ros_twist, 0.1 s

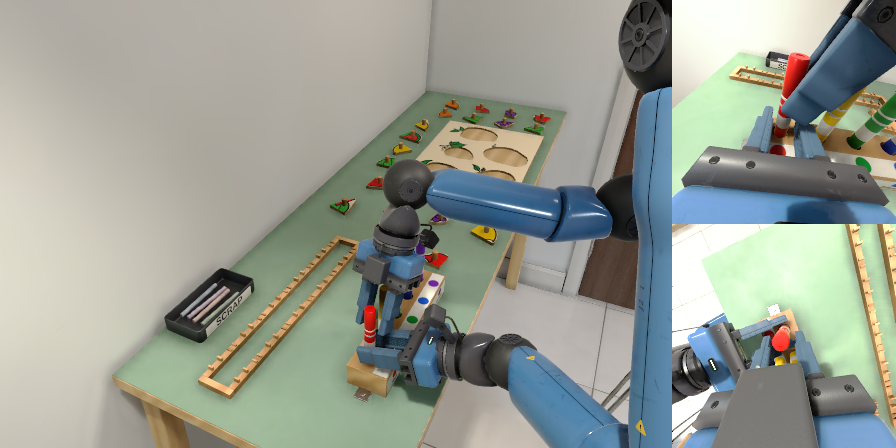R 405 221 110, -8 33 -94, 97 23 0, 32. L 400 232 65, 87 40 -29, 41 -91 0, 32. Base. Camera -61 659 707, 66 -52 -54, -62 -78 -1

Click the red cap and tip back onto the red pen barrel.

right_twist: {linear: {x: 0.000, y: 0.003, z: 0.005}, angular: {x: 0.00, y: 0.00, z: 0.00}}
right_gripper: {position: 0.032}
left_twist: {linear: {x: -0.010, y: -0.002, z: -0.001}, angular: {x: 0.00, y: 0.00, z: 0.00}}
left_gripper: {position: 0.032}
cmd_vel: {linear: {x: 0.000, y: 0.000}, angular: {z: 0.00}}
